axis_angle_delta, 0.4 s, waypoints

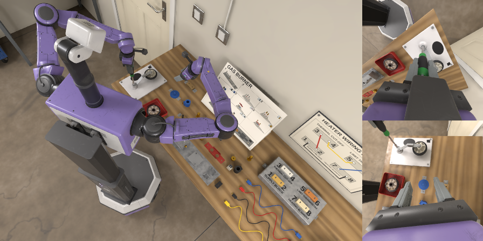R 495 -187 200, 11 56 -82, 98 -20 0, 56. L 423 85 185, -1 0 -100, 94 34 -1, 25. Base. Camera -275 -451 1250, 44 13 -89, 40 -92 7

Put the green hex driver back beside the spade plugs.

right position: -0.1 0.0 0.0
left position: 0.9 -1.0 5.2; rotation: -0.37 0.11 0.92 12.4; gripper: 0.9
